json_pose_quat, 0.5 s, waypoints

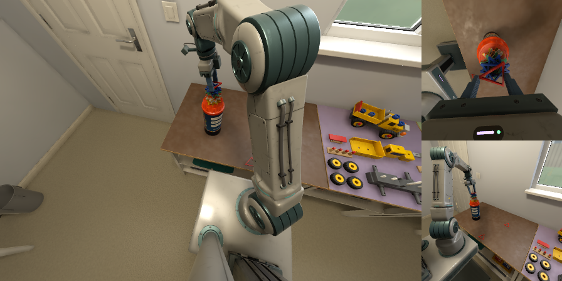R 497 282 1115, 0 -21 -98, 100 -2 1, 56. Base. Camera -13 166 1538, 47 12 -87, 24 -97 0
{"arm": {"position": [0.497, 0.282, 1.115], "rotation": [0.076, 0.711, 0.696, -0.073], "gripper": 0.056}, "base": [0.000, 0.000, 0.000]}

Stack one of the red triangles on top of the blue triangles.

{"arm": {"position": [0.497, 0.282, 1.102], "rotation": [0.076, 0.711, 0.696, -0.074], "gripper": 0.073}}
